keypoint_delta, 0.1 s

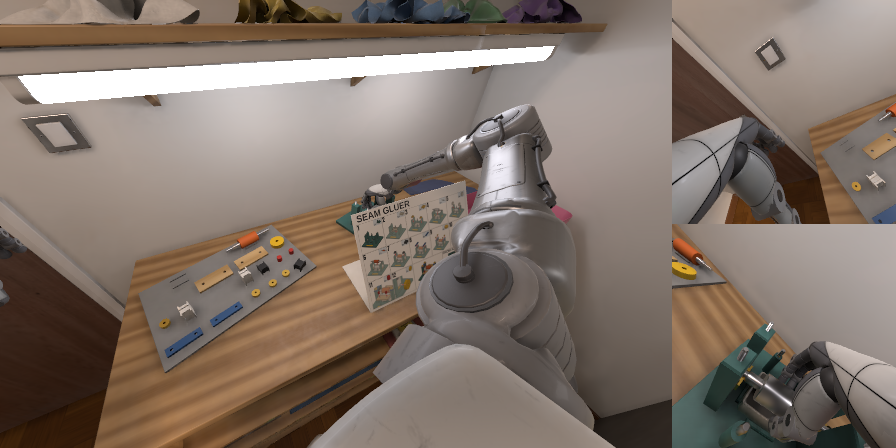R 152 592 757, -1 100 0, -70 0 72, 45, tips 14 21 134, 25 81 135, 7 82 136, -11 81 131. L -513 293 226, 0 100 0, 70 0 -72, 104, tips 9 10 133, 25 -112 135, 6 -113 135, -11 -113 131. Base. Head -44 41. Camera 654, 0 66 75, 100 0 0

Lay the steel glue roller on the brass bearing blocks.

R498481501497500503503500496t500500500i500501500m500499500r499504501 L500500501500501499500501499 B500500500
